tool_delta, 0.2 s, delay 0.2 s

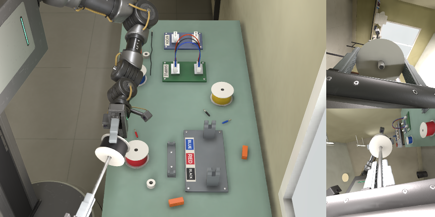R -194 1079 661, 30 -7 95, 2 100 7, 10. L -137 1067 822, -4 7 -100, -2 -100 -7, 86. Base. Camera 1358, 0 74 67, 100 0 0

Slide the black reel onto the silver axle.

R500499500500500500490 L499501499500500500524
